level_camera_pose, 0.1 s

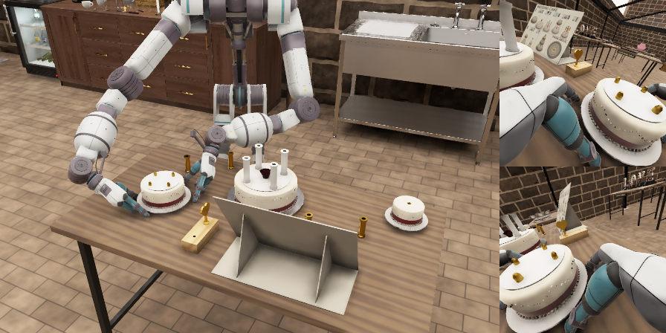R -430 975 1379, 62 71 33, 48 0 -88, 85, tips 22 -14 152, 22 129 153, 8 54 93. L -252 974 1474, -62 71 -33, -47 1 89, 85, tips 22 14 152, 22 -130 153, 8 -54 93. Base. Camera 1750, -1 51 86, 100 1 0
R392744595562571533548500412085t500500500i500500500m500500500 L437744619438571467453501589085t500500500i500500500m500500500 B500500500

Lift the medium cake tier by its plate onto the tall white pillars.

R393744595562571533548500412085t500501500i500499500m500500501 L436744618438571467454501589085
